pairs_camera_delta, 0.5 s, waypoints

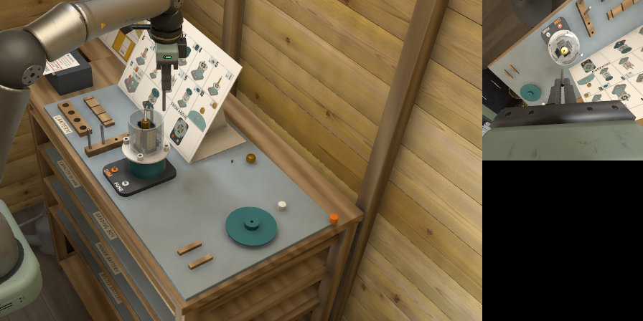R -175 -181 1396, -9 74 66, -14 -67 73, 6. Camera 1100, 8 -75 -66

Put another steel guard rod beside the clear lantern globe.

position x=+2 y=+47 z=+35 rotation rx=-0.3 ry=+1.8 rz=+1.5 grip=-6
